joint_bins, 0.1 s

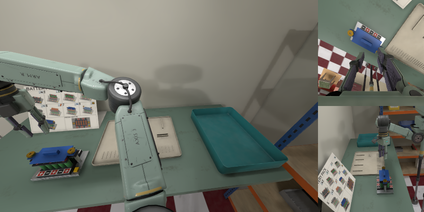R joints -5 114 -76 81 -68 106 63, 571 405 255, 0 0 -100, 48 -88 0, 36. Torso joints 614. Base. Camera 243 -11 560, 81 -10 -58, -12 -99 0

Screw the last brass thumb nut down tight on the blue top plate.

done
